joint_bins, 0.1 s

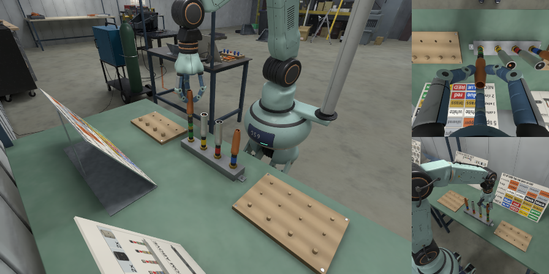R joints 15 5 106 2 60 -76, 403 -103 212, 0 0 -100, 49 87 0, 19, tips 0 -18 146, 15 9 146, -15 8 146. Torso joints 251. Base. Camera 833 404 496, -59 -58 -56, -71 70 2

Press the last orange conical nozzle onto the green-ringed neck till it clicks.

128 129 129 128 127 128 7 128 128 128 128 128 128 128 128 128 128 128 128 128
